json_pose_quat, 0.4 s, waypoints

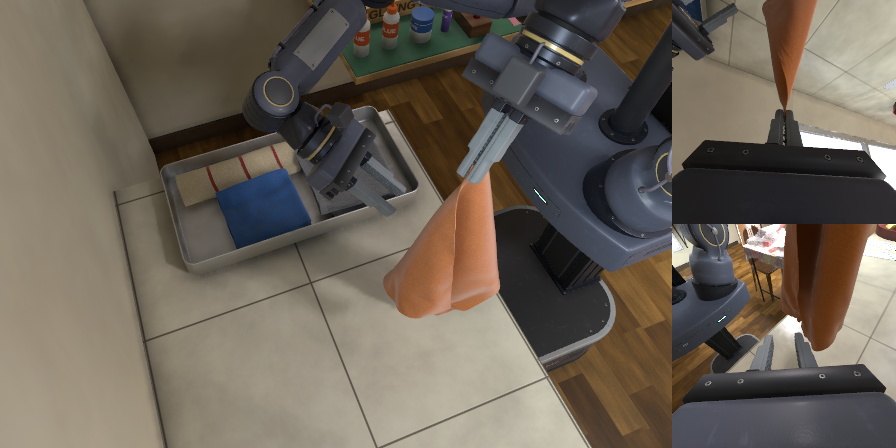R 496 60 218, -58 63 -51, 74 68 0, 30. L 478 188 434, 58 26 -77, -40 91 1, 2. Base. Camera 730 455 874, -18 -50 -85, -93 36 -1
{"right": {"position": [0.496, 0.060, 0.218], "rotation": [0.451, -0.349, -0.797, -0.199], "gripper": 0.030}, "left": {"position": [0.478, 0.188, 0.434], "rotation": [0.332, -0.193, 0.920, 0.073], "gripper": 0.002}, "base": [0.000, 0.000, 0.000]}

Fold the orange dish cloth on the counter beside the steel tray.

{"right": {"position": [0.496, 0.077, 0.210], "rotation": [0.460, -0.278, -0.829, -0.154]}, "left": {"position": [0.475, 0.179, 0.432], "rotation": [0.326, -0.149, 0.932, 0.051], "gripper": 0.000}}
